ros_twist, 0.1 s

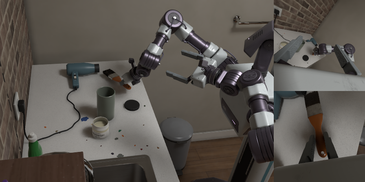R 550 -403 949, 34 -54 -77, -88 -46 -6, 27. L 422 -4 1317, 66 -75 -7, -67 -63 39, 104. Camera 821 976 1951, -20 -78 -60, -98 20 6

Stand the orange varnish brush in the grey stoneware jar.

right_twist: {linear: {x: 0.035, y: 0.063, z: 0.192}, angular: {x: 0.84, y: -0.66, z: -0.51}}
right_gripper: {position: 0.000}
left_twist: {linear: {x: -0.004, y: -0.002, z: 0.001}, angular: {x: 0.00, y: 0.00, z: 0.00}}
left_gripper: {position: 0.104}
